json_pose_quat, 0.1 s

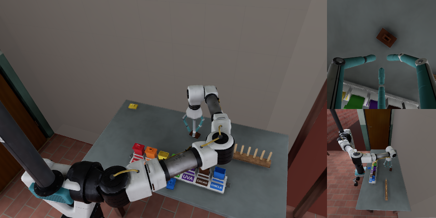R 574 -395 93, 0 3 -100, -34 -94 -3, 31, tips 0 -22 200, 19 11 199, -19 11 199. Base. Camera -283 -494 1131, 68 21 -70, 21 -97 -8
{"arm": {"position": [0.574, -0.395, 0.093], "rotation": [0.014, -0.985, 0.174, 0.003], "gripper": 0.031, "thumb": [0.000, -0.022, 0.200], "index": [0.019, 0.011, 0.199], "middle": [-0.019, 0.011, 0.199]}, "base": [0.000, 0.000, 0.000]}

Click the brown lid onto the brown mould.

{"arm": {"position": [0.619, -0.393, 0.064], "rotation": [0.007, -0.979, 0.204, -0.001], "middle": [-0.019, 0.011, 0.200]}}
